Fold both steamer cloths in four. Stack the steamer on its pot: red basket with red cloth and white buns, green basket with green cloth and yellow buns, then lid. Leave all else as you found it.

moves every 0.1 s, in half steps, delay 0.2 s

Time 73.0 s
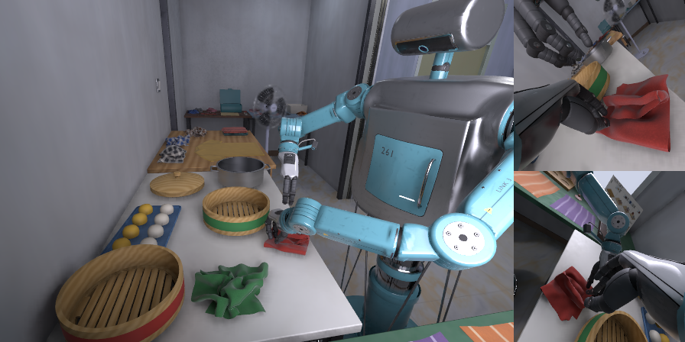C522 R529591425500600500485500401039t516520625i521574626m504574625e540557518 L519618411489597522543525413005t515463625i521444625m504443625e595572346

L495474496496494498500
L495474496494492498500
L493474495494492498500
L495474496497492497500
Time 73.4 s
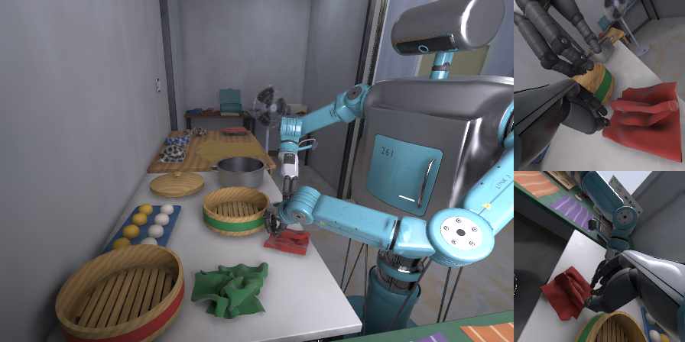C522 R529591425500600500485500401039t516520625i521574626m504574625e540557518 L518613411490598519546522414005t515463624i521444625m504443625e593569345

L496474494497492497500
L494474493496492498500e492480488
L494474493494492498500e491480490
L497476492494492498500e493484491
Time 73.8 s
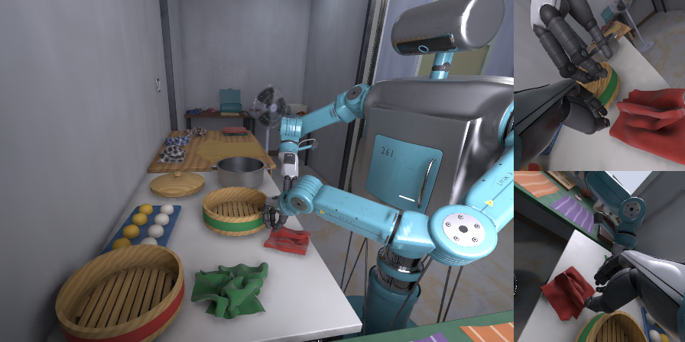C522 R529591425500600500485500401039t516520625i521574626m504574625e540557518 L516608410491598515551518416005t515463624i521444625m504443625e592567344

L497476492497490497500
L497480492497492497500
L497490497498496499500
L498498499
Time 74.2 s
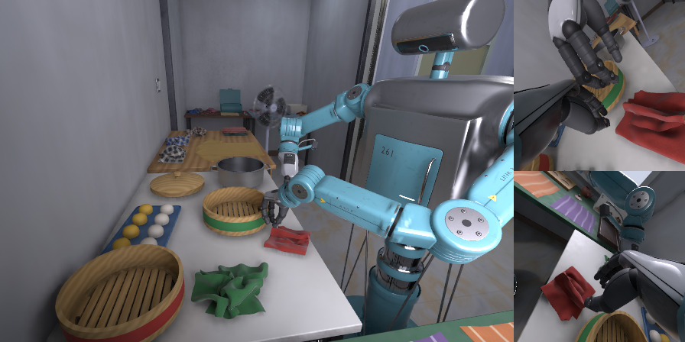C522 R529591425500600500485500401039t516520625i521574626m504574625e540557518 L516603408492599512557515419005t515463624i521444625m504443625e590564341

L500500500
hold
Rt500505500i500496500m500497500 Lt500503500i500497501m500497501
R500504496500502500500t500511500i500491500m500492500 L499498493500498500500t500509500i500491501m500492501
R499506493t500513500i500487500m500488500 L500496485498496499500t500514500i500486500m500487500
R500510489500502500500t500506500i500494500m500490500 L499494478499494497500m500489500
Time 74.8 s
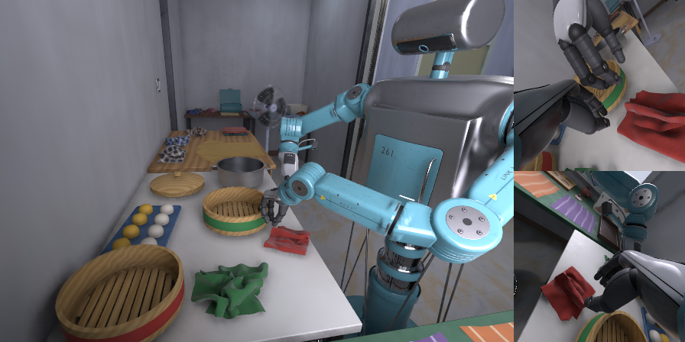C522 R529591425500600500485500401037t516521625i521573626m504573625e540557518 L515602408492599511558514420006t515464624i521443625m504442625e590563341

R499510487500504500500t500505499i500495499m500495500 L498494475499494497500
R500514485t500503499i499497499m500500499 L498492469496492498500
R499518482500504500500t500507498i499494499m500500499 L499492462496488498500
R498522480500504500500t499500500i499500500m500499500 L500490454497486497500
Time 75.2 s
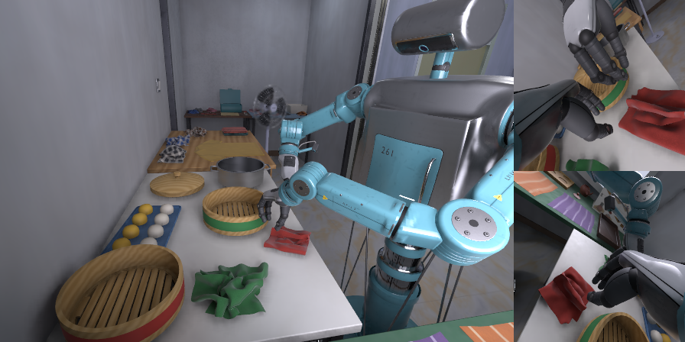C522 R529592422500600500483500401015t516531625i522562626m504562625e540559516 L515601404492599510561513422032t515477624i521430625m504430625e591562339

R497526477500506500500t500504499i500498499m500497500 L501490448495486496500
R498532475500506500500t500507497i500496498m500496499 L503492443495486496500
R500536476500506500500t500499500i501501500m500501500 L505496439495484496500
R498538475502504501500t500496502m500501501 L507498438495484496500
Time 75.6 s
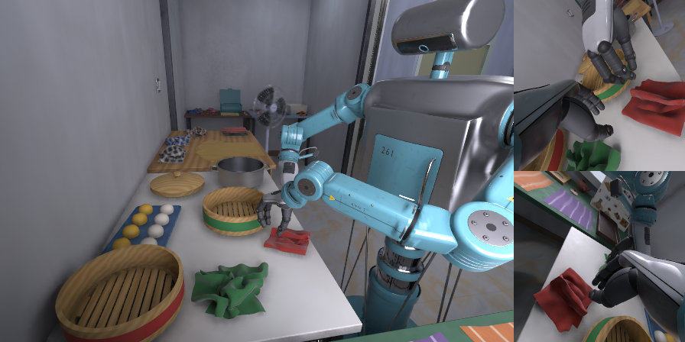C522 R528597418501600500480500402010t515535624i521559625m504561625e540562512 L515599394494600507568509427033t515477624i521429625m504429626e593561334

R497540477502504501500i500504502 L509498439496484494500
R496540479502504501500t500497501 L510500441498486495500
R497540481502504501500 L509500445497488497500
R498536484502504501500 L511500450497490497500
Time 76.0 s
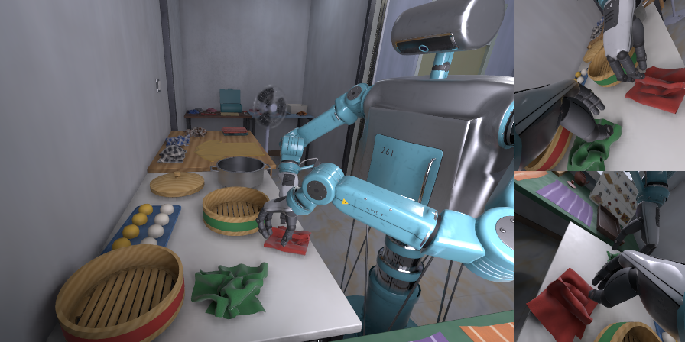C522 R528605413501600501477501403011t515534624i521560625m504561625e541567507 L517598382496600503576505435033t515477624i521429625m504429626e597560328

R497532486 L509500458497490497500
R498528488503502499500 L509500465497492497500
R499524493 L506500470499494497500
R499520493 L506500476499496497500
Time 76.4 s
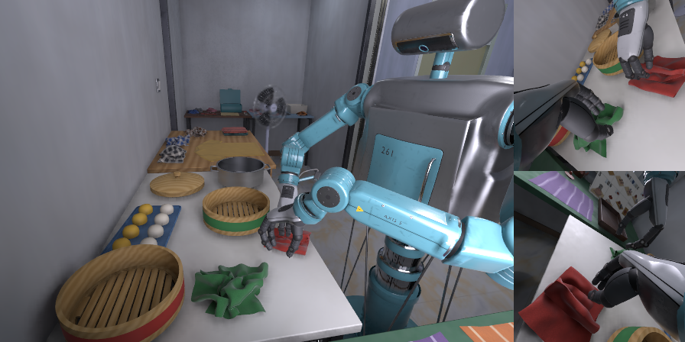C522 R527612410501600502474502403012t515533624i521561626m504561625e543571503 L519598371499600501581502441033t515477624i521429625m504429626e601559323

R500516496500502500500 L505500483498496499500
R499510497 L504500491
hold
hold
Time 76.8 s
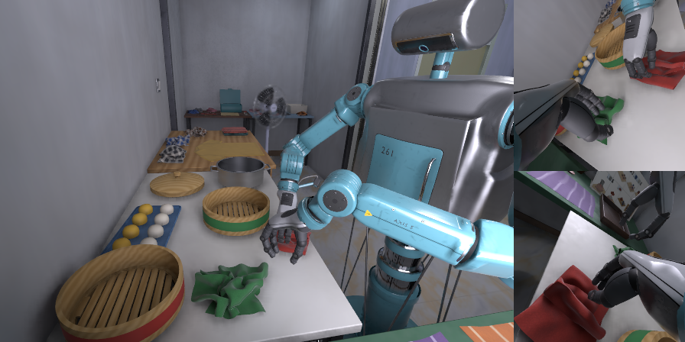C522 R527617408501600503473503404012t515533624i521561626m504561625e544573501 L520598366500600500583500444033t515477624i521429625m504429626e603559320

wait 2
R500502500
R500506500
R500512500
R500516500
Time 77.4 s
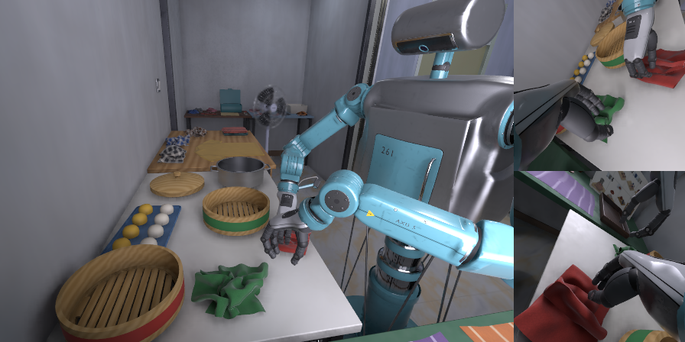C522 R527617408501600503473503404012t515533624i521561626m504561625e544573501 L520598365500600500583500445033t515477624i521429625m504429626e604559320

R500518500
R500520500
R502516501
R500510500
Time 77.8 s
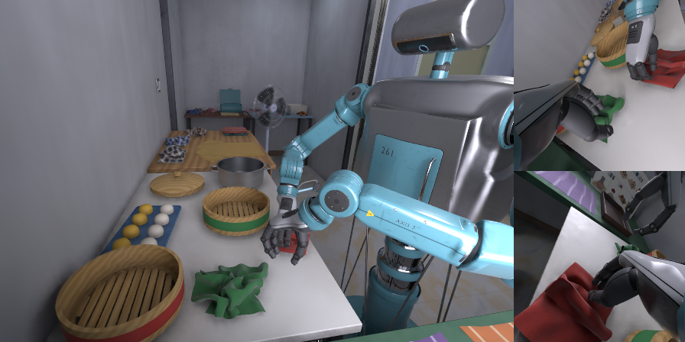C522 R527621408501600503473503404012t515533624i521561626m504561625e544574501 L520598365500600500583500445033t515477624i521429625m504429626e604559320

hold
R500502500
Ri501500500
hold
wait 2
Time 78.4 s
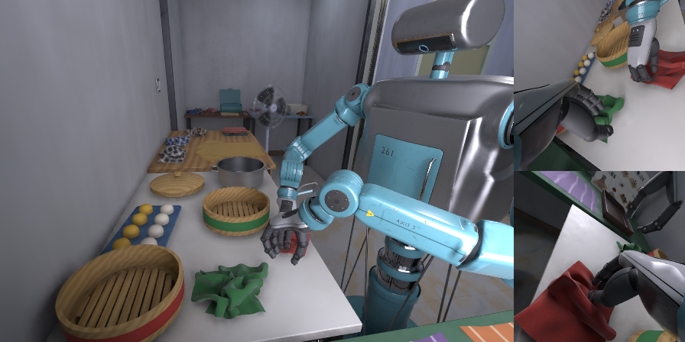C522 R527622408501600503473503404011t515533624i521560625m504560625e545574501 L520598365500600500583500445033t515477624i521429625m504429626e604559320

R501502503t499494500i500506500m500506500
R502502505503500499500t499486500i500514500m500513500
R501500507t500479499i499521499m501518499
R501500507503500499500t500474499i499527498m501522499
R501502507t500483500i499527497m501526498
R502502505t500490500i499521497m500522498
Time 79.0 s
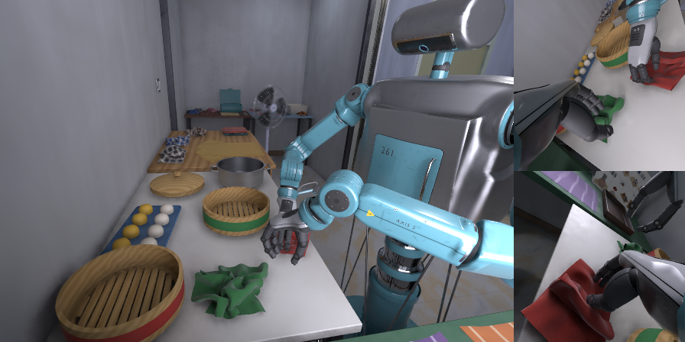C522 R527622409501600504473504404034t515522624i521571625m504571625e545574502 L520598366500600500583500445033t515477624i521429625m504429626e604559320

R501500507t500499500i500510499m500515498
R501500507t500502500i500494502
R501500507t500507500i501488503m499498502
R502500505t501512500i500484503m499491503
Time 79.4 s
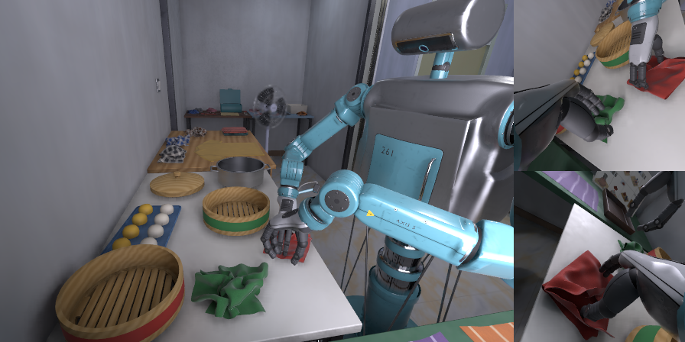C522 R528622411502600505473505404078t515505624i520599622m505597623e545574503 L520598365500600500583500445033t515477624i521429625m504429626e604559320

R501500507t500500501i500494501
R503502508500500500500t500496500m500494501
R503502508m500495501
R503502508500500500500t500503499i500497500m500499500
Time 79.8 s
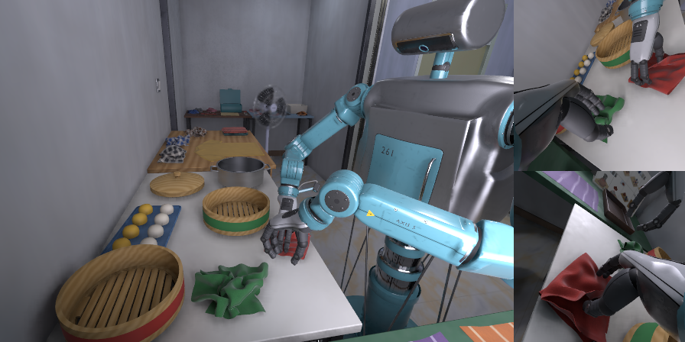C522 R528622412502600505473505404060t515513624i521585625m504592625e546573504 L520598365500600500583500445033t515477624i521429625m504429626e604559320

R500502509t500499500i500501500m500495500
R500502509500500500500
R501502507497500501500m500495500
R501502507i501501500
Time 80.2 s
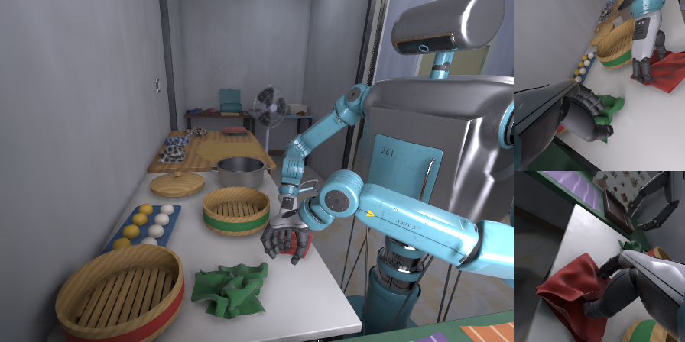C522 R528622414501600504473504404061t515510624i521584625m504589625e546573506 L520598365500600500583500445033t515477624i521429625m504429626e604559320

R502500505
Rm500498501
Rm500499501
hold
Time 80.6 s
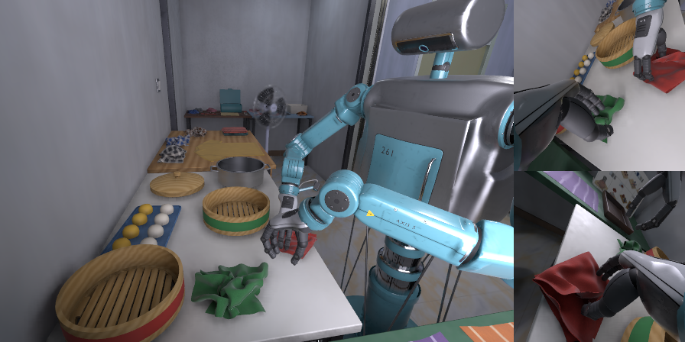C522 R529622415501600503473503404063t515508624i521586625m504585625e547573508 L520598365500600500583500445033t515477624i521429625m504429626e604559320

hold
Rm500501500
R500502500498500499500t500506500i500494500m500494500
R502500501496500500500t500511500i500488500m500488500
R501500503495500502500t500512500i500488500m500488500
R501500503495500502500t500511500i500488500m500487500
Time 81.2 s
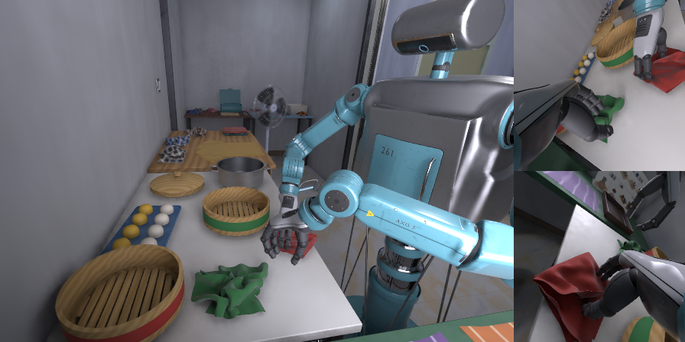C522 R529622415501600502473502404057t515510624i522583625m504582626e547573508 L520598365500600500583500445033t515477624i521429625m504429626e604559320

R500500504493500501500t500510500i500488500m500487500
R500500504493500501500t500510500i500488500m500487500
R500500504495500502500t500510500i500488500m500494499
R500500504495500502500t500510500i500494500m500495499
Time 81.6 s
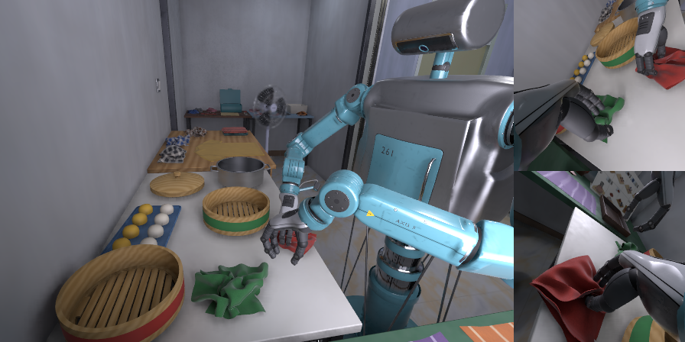C522 R529622415500600497473497404028t515523625i522568626m504566626e548572510 L520598365500600500583500445033t515477624i521429625m504429626e604559320

R500500504t500504500i500496500
R500500504496498500500t500505500
R499500506t501508497i499492498m500497499
R499500508497498501500t502517494i499487496m500494498
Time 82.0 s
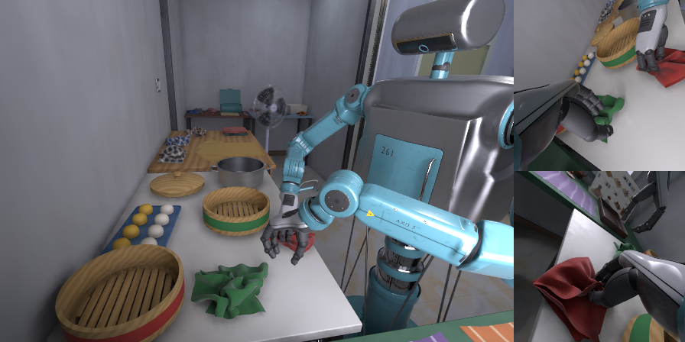C522 R529622416498600494473494404012t515532625i522560626m504559625e549572513 L520598365500600500583500445033t515477624i521429625m504429626e604559320

R498500506497496501500t501516494i499488496
R497500507496494500500t501509497i499493497m500497499
R496502509496494500500t500506498i499495498
R498502510497494501500t500504499i500496499m500499500
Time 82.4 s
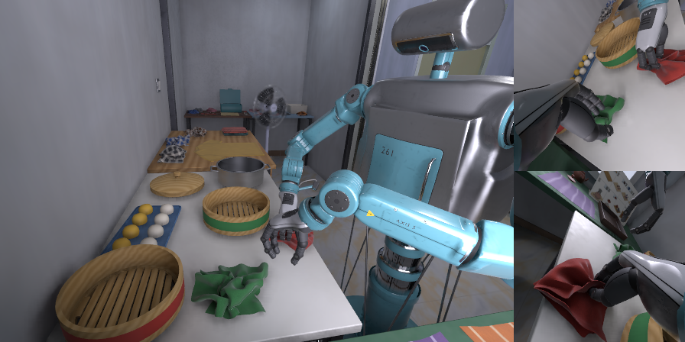C522 R529622417498600492476492403002t516538623i521555625m504556624e550571515 L520598365500600500583500445033t515477624i521429625m504429626e604559320

R499502508497494501500t500503499i500497499
R496500509497494501500t500501500i500498500
R495502511497492501500
R495502511497492501500t500500501i500499500m501500500
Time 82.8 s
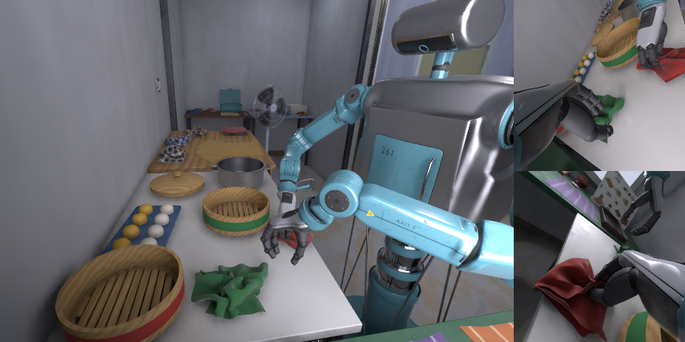C522 R528622419498599489480489403003t516538623i521555625m504557625e549568517 L520598365500600500583500445033t515477624i521429625m504429626e604559320

R496502509500494500500
hold
Rm500499500
hold
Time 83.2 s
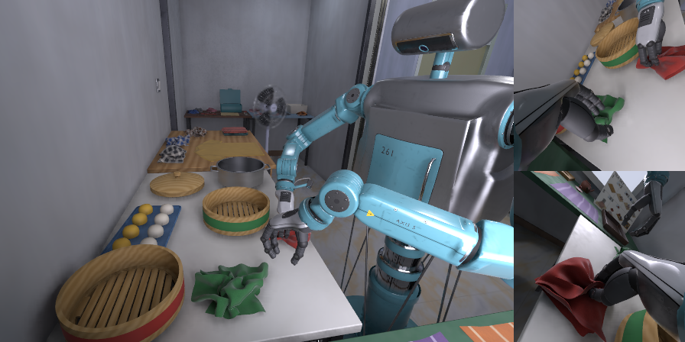C522 R527622421498599488485488402004t515537624i521555625m505557625e548566519 L520598365500600500583500445033t515477624i521429625m504429626e604559320

hold
Rt500497500i500501500m499502500
R501502498504500500500t499487501i501513502m499513502
R502502496505500498500t500475501i500521501m500520501
R502502496505502498500t500473500i500523500m500522500
R499504497505502498500t500475499i500518499
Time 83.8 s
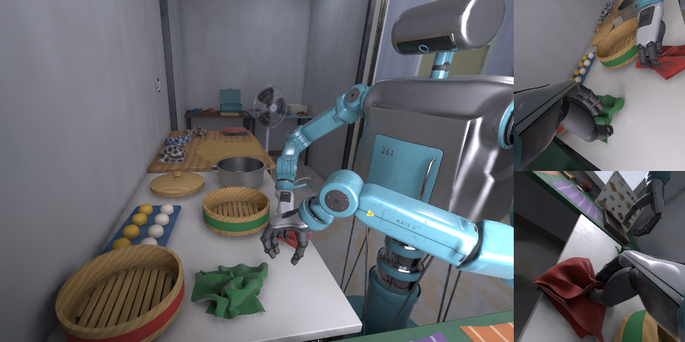C522 R527622421498599490485490402016t515532625i521562627m504563626e548566519 L520598365500600500583500445033t515477624i521429625m504429626e604559320

R499504497504502500500t500480498i500513499m500512499
R499504497504502500500t500485498i500508499
R502504496504502500500i500505499m500506500
R500502496504502500500i500501500m500502500
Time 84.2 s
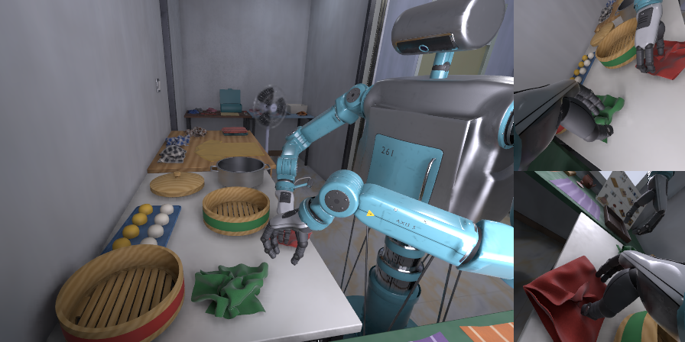C522 R527622420499600493483493402063t515505624i521584626m504583625e547567517 L520598365500600500583500445033t515477624i521429625m504429626e604559320

R500500496503504499500t500504501i500497500m500498500
R498500495503504499500t501514502i500493500m500495500
R499500493t501522501i500489499m500493499
R498500490502504501500t501521500i499489499m500493499
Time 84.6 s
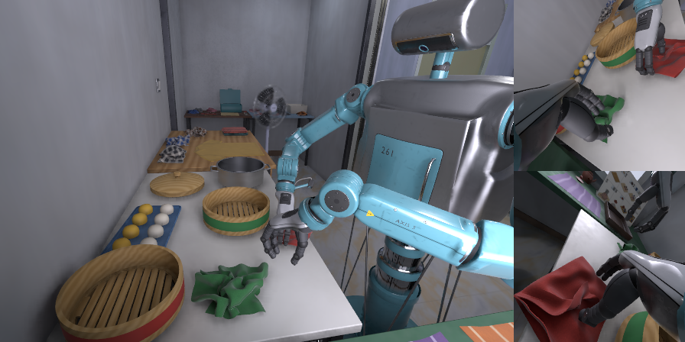C522 R527622419500600496481496402069t515501623i521585625m504585625e547568515 L520598365500600500583500445033t515477624i521429625m504429626e604559320

R498502490t500513499m500494499
R496500489503504499500i500495500m500493500
R494500489503504499500t500501499i500496500m500494500
R494500489503506499500t500499500m500495500
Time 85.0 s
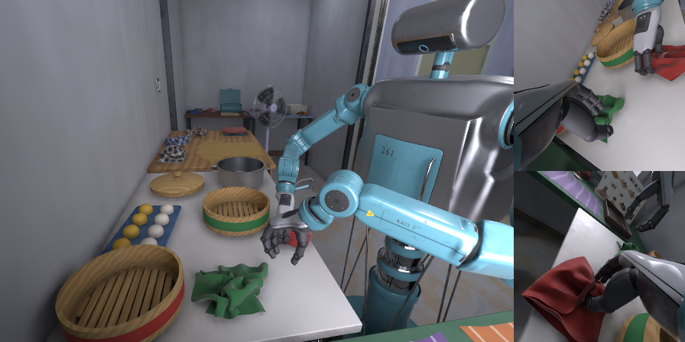C522 R527622418499600497479497402038t516522624i520573624m504577624e547569513 L520598365500600500583500445033t515477624i521429625m504429626e604559320

R496500489500506500500m500496500
R495500487500506500500t500498501i500500501
R495500487500506500500
Rm500499501
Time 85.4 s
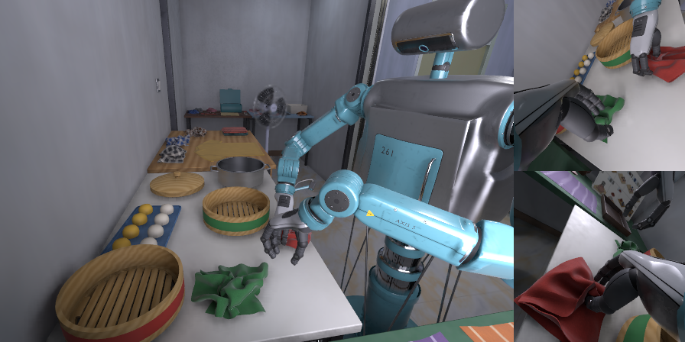C522 R526622416500600499475499403034t516521624i521570624m504571624e546571510 L520598365500600500583500445033t515477624i521429625m504429626e604559320

R499500497i500499500
Rm500499501
Rt500501500
Ri500499500m500499500
R500496500
R500488500t500501500i501500500m500501500
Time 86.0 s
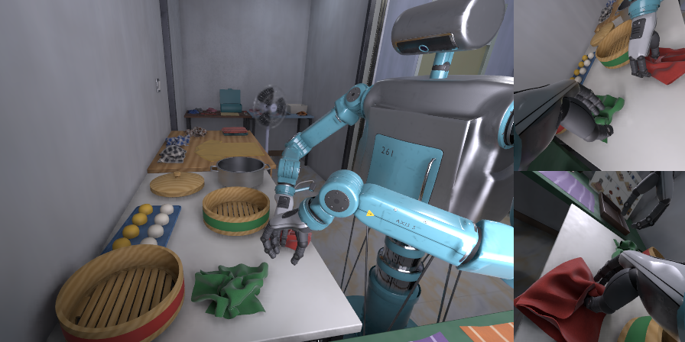C522 R525622414500600499473499404034t515520624i521570625m504569626e546572508 L520598365500600500583500445033t515477624i521429625m504429626e604559320

R501478503497500501500t500502500i501502500m500502500
R503472503
R502470505497500501500
R501468507495500502500
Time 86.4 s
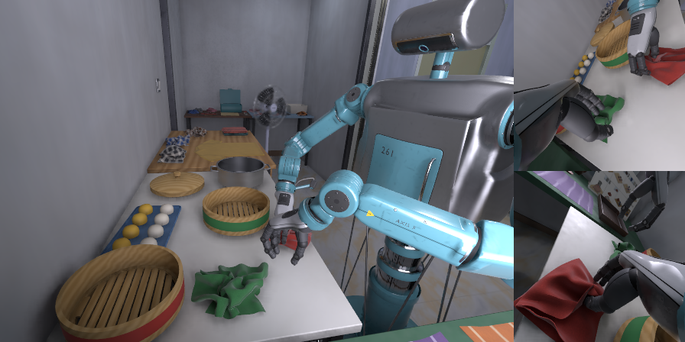C522 R526619414500600498473498404034t516521624i521570625m504570626e546571509 L520598365500600500583500445033t515477624i521429625m504429626e604559320

R503468512493498501500
R505468518493496501500
R505470519491496500500
R504474521491496500500
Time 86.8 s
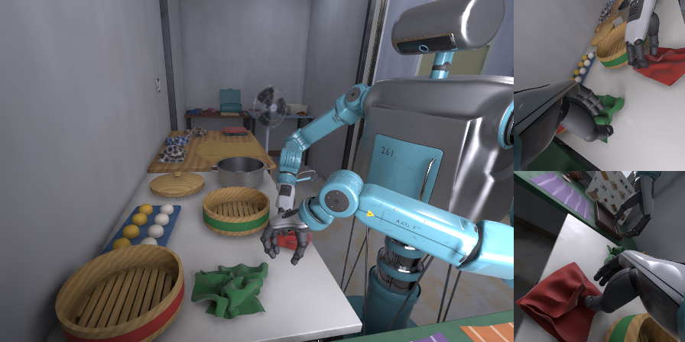C522 R526613416498600494474494404034t516522624i522571625m504571626e546568512 L520598365500600500583500445033t515477624i521429625m504429626e604559320

R501478522492496503500
R502482520492494503500
R502488516
hold
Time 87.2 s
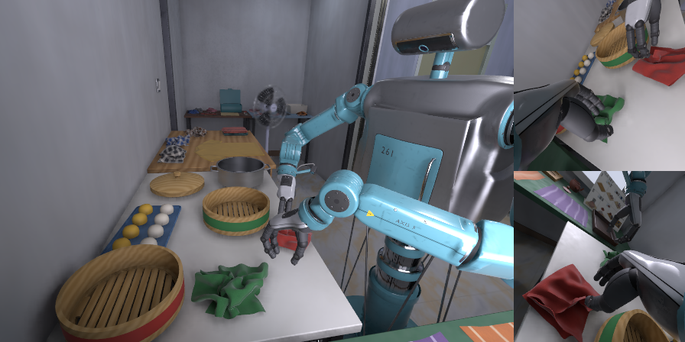C522 R527607420497599488477488403034t516522624i522571625m504571626e546564519 L520598365500600500583500445033t515477624i521429625m504429626e604559320

hold
hold
hold
hold
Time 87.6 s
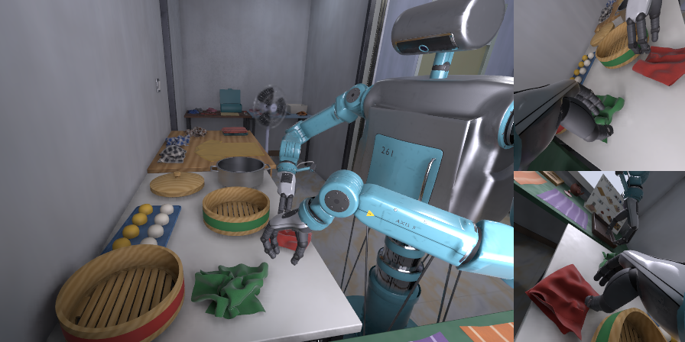C522 R527606422497599487478486403034t516522624i522571625m504571626e547561522 L520598365500600500583500445033t515477624i521429625m504429626e604559320

hold
R496496485500508500500t500503500i500499500m500498500 L494500493500498500500t500498500i500501500m500501500
R490492472501516498500t500507499i499496499m500497499 L489502484500496500500t501493499i500503500m500503499
R488490462503520499500t500502500i500499500m500499500 L486504481502496501500t500497500i500501500m500503500
R487490460504522500500t499499500 L486504481502496501500t500496500i500502500m500502500
R487490455504524500500 L485504480500494500500t501490498i500506499m500504499
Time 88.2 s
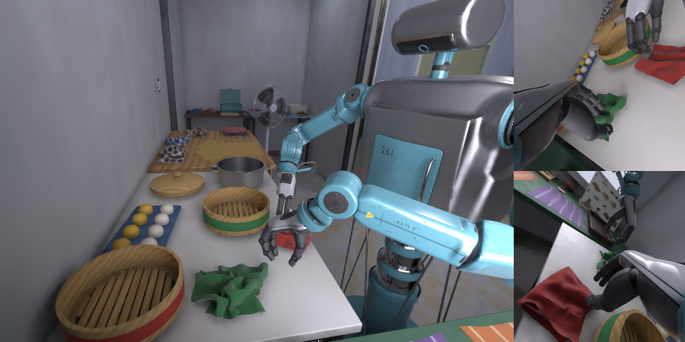C522 R526605418497599487471487405028t516526624i521569625m504569625e547564519 L519599364500600500584500446028t515474624i521431625m504431625e603559320

R485492450503528499500 L483504479499494502500t500499500i500501500m500501500
R482492446503532499500 L481506479501494503500t500503500i500500501
R480494446503534499500 L482508477501492503500i500498501
R478496445503534499500 L483510479499492502500
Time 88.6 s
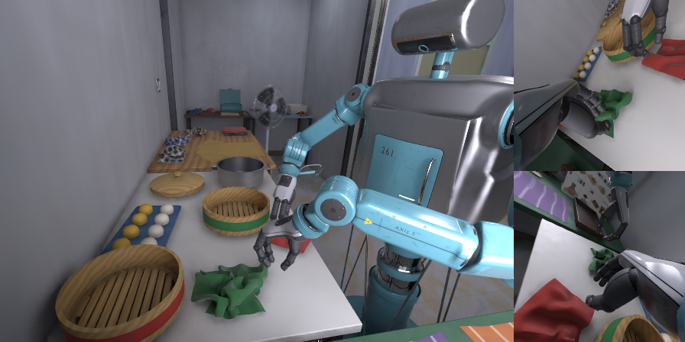C522 R522603408496599490454490412030t515524624i521570625m504569626e545571507 L516600360499600500586501449020t516469624i521434625m504433625e603558321

R476500444503536499500 L483512484500494500500
R477504447505536498500 L482512486500494500500
R478508451503534497500 L483512488501494503500
R480510456503532499500 L485512489501494503500
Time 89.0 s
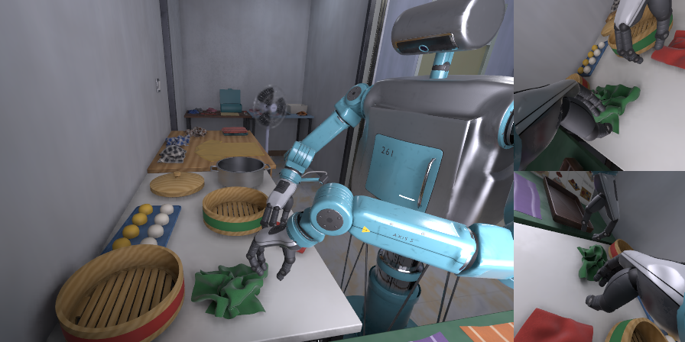C522 R518603397495600494433492426031t515524624i521570625m504569626e544577490 L512602356499600501589502454026t515474624i521432626m504433625e602558322

R482512462503530499500 L489512491500494500500
R485514465503526499500 L491512492500494500500
R484514471500524500500 L492510494499496502500
R485514474500522500500 L493510495499496502500
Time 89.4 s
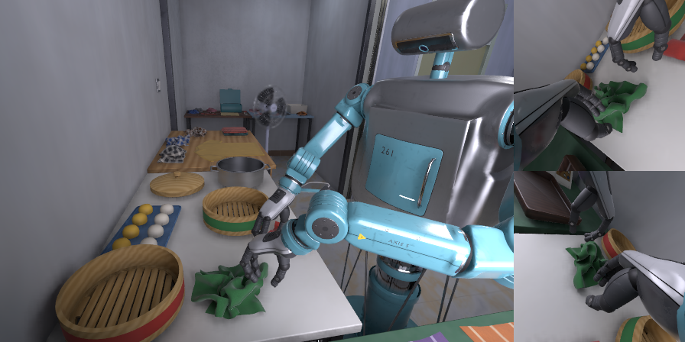C522 R514605388497600497418496443031t515524624i521570625m504569626e546579475 L509604353498600501591502458026t515474624i521432626m504433625e600559323

R487512479501518498500e501496468 L494510498
R492508488500510500500 L496506498502498501500
R497504497500504500500
L500500500
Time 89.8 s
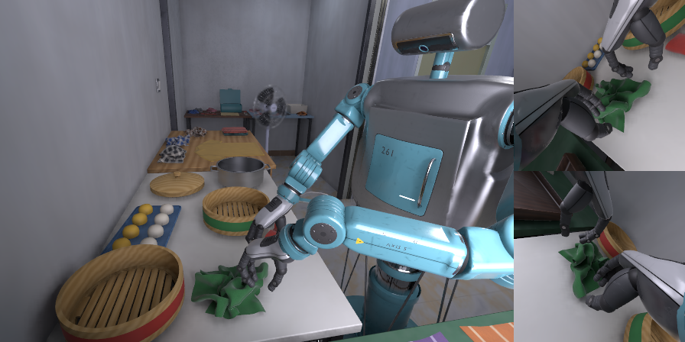C522 R511608384497600498411497455031t515524624i521570625m504569626e547579466 L508606353497600501591503460026t515474624i521432626m504433625e600559324

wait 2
R501500498 L503500499
R503500497 L505500498 B501499499
R508500497 L511500496500498500500 B503499497
R512500497500498500500 L512500497e513498486 B505500495
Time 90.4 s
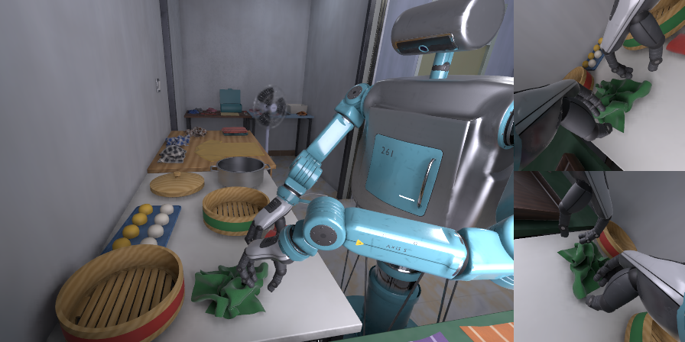C522 R511608383497600498410497456031t515524624i521570625m504569626e547579465 L508606353497600502592504460026t515474624i521432626m504433625e600560324

R516500494500496500500 L518500495500496500500 B507500494
R519500491 L524500491 B508500492
R523500492500496500500 L528500490500496500500 B509500491
R527500492500496500500 L531500489500496500500 B510500490
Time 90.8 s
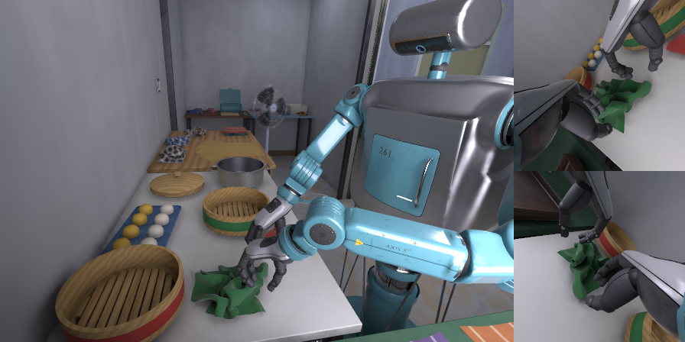C522 R511608383497600498411497455031t515524624i521570625m504569626e546580465 L507606353496600502592504460026t515474624i521432626m504433625e599560321

R531500489500494500500 L535500489500496500500 B511500489
R532500488500494500500 L538502488501494498500 B513499487
R534500486500494500500 L540500487500494500500 B514499486
R537502485500494500500 L543500486500494500500 B514499486
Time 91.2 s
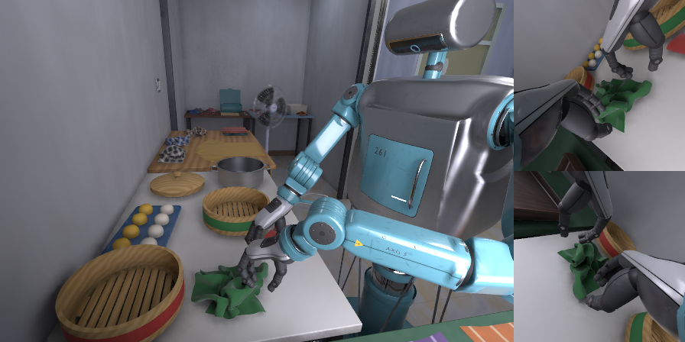C522 R511608383497600498411497455031t515524624i521570625m504569626e545581465 L508606352496600502592504460026t515474624i521432626m504433625e598561316

R541500485500494500500 L548500484500494500500 B515500485
R541500485500494500500 L550500485501494498500 B516500484
R541500485500494500500 L548502484499494497500 B516500484
R541500485500492500500 L548502484498492499500 B516499484
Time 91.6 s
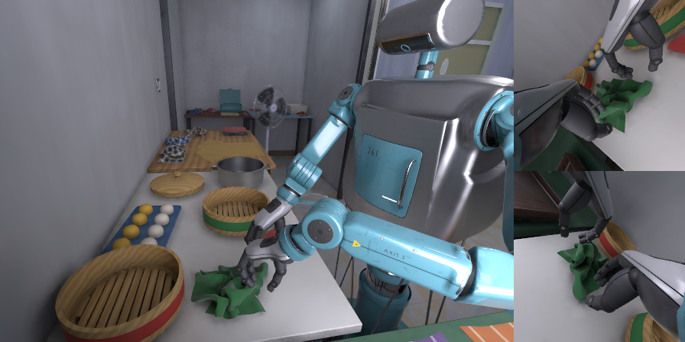C522 R511608383497600498411496456031t515524624i521570625m504569626e543582465 L508606352496600502592504460026t515474624i521432626m504433625e596562310

R543500486500492500500 L550500485500492500500 B517499484
R543500486501492498500e508502491 L550500485500494500500 B517499484
R542500483501494498500e507502490 L548500484501494498500 B516500484
R542500483500494500500 L550500485501494498500 B516500484
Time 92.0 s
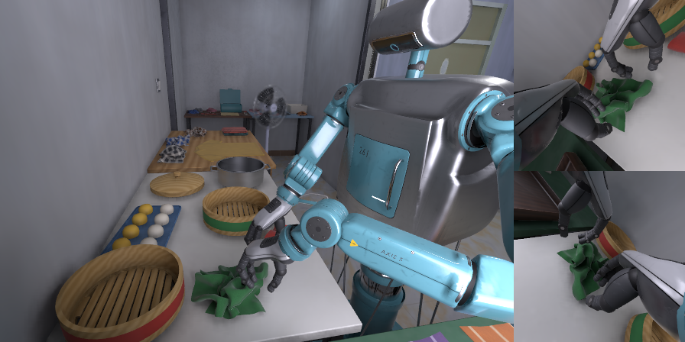C522 R510608383497600498411496455031t515524624i521570625m504569626e541584465 L507606352496600501592504461026t515474624i521432626m504433625e593562304

R541500485500494500500 L548500484500494500500 B515499484
R536500487500494500500 L543502486500494500500 B515499485
R535500489500494500500 L542500488500494500500 B514500486
R534500486500494500500 L540500487500494500500 B513500487
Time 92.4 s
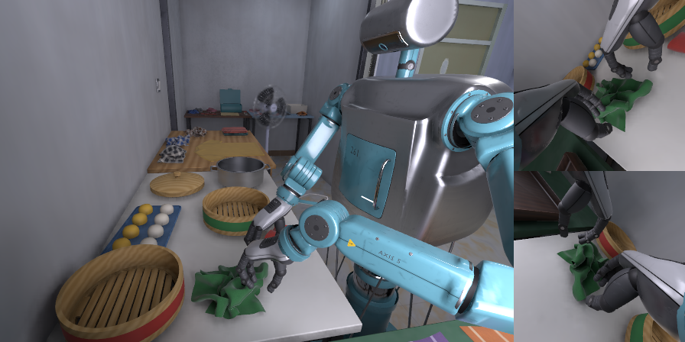C522 R510608383497600498410497456031t515524624i521570625m504569626e538584464 L507606352496600501592504460026t515474624i521432626m504433625e589560299

R532500488500494500500 L538500488501494498500 B512499488
R528500490 L533500490501496498500 B511499489
R525500493500496500500 L527500492500496500500 B509500491
R521500492500496500500 L524500491 B508500492
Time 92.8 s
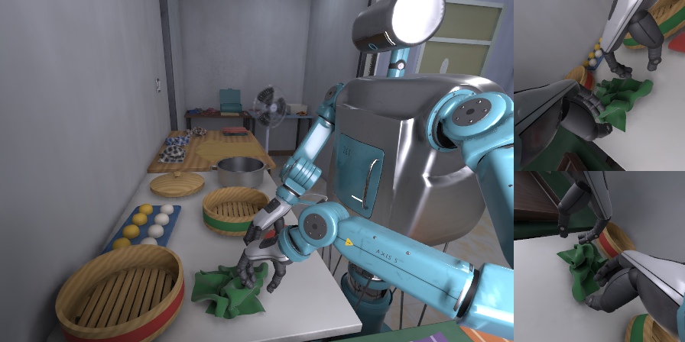C522 R510608383497600498411496455031t515524624i521570625m504569626e536585464 L507606352497600501592504461026t515474624i521432626m504433625e586558295

R518500493 L523500492500498500500 B507500493
R513500495500498500500 L515500496 B505500495
R510500498 L510500498500498500500 B504500497
R507500499 L508500497500498500500 B502500498
